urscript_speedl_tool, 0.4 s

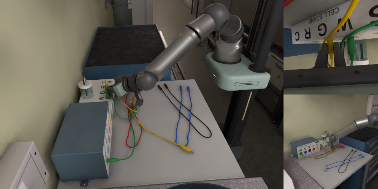R -162 516 791, -74 47 48, -54 1 -84, 11. Camera 587, -2 57 82, 100 3 0

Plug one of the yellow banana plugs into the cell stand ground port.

speedl(in_tool([-0.003, -0.001, -0.009, 0.00, 0.00, 0.00]), a=5)
rq_move(195)
